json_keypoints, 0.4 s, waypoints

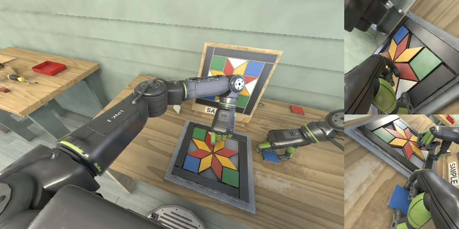R 430 -254 2, -11 0 -99, -8 100 0, 29, tips 16 16 108, 16 78 108, 6 44 71, -10 40 63, -21 40 57. L 438 -48 15, -1 -13 -99, 100 -10 0, 23, tips 18 -20 106, 16 -72 108, 7 -44 68, -9 -42 60, -22 -40 55. Base. Camera 98 24 476, 64 23 -73, 33 -94 0
{"right": {"points": [443.6, -253.8, 120.8, 432.3, -278.8, 1.4, 428.6, -229.7, 1.7], "thumb": [15.8, 16.3, 108.1], "index": [16.2, 77.5, 107.7], "middle": [6.0, 43.5, 70.8], "ring": [-9.7, 40.3, 63.1], "little": [-21.3, 39.6, 56.8]}, "left": {"points": [439.4, -32.0, 134.4, 459.4, -50.0, 15.5, 416.1, -45.7, 15.5], "thumb": [17.8, -19.9, 106.3], "index": [16.5, -72.4, 108.0], "middle": [6.5, -44.2, 68.1], "ring": [-9.2, -41.5, 60.3], "little": [-21.9, -39.7, 54.5]}, "base": [0.0, 0.0, 0.000]}

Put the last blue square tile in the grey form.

{"right": {"points": [443.3, -254.4, 129.7, 431.5, -271.9, 10.3, 428.8, -237.8, 10.5], "thumb": [16.3, 19.7, 107.5], "index": [16.9, 73.6, 106.8], "middle": [6.0, 43.5, 69.8], "ring": [-9.8, 41.3, 62.1], "little": [-21.1, 39.5, 56.5]}, "left": {"points": [437.4, -28.3, 149.5, 460.2, -45.2, 30.7, 413.9, -42.2, 30.4], "thumb": [15.8, -16.9, 106.3], "index": [15.5, -77.5, 108.1], "middle": [6.6, -44.2, 71.1], "ring": [-10.2, -41.5, 62.3], "little": [-20.9, -39.7, 56.5]}}
